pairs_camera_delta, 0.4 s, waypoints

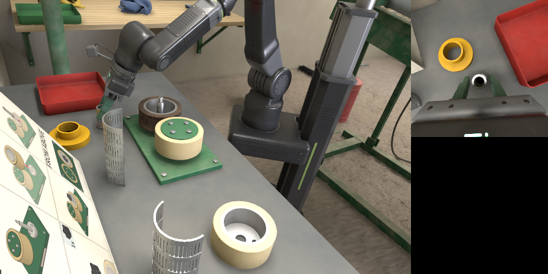R -288 -74 849, -54 75 39, -21 -57 80, 45. Camera 494, 11 -82 -56

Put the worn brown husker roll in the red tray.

position x=+3 y=-16 z=-12 grip=+1
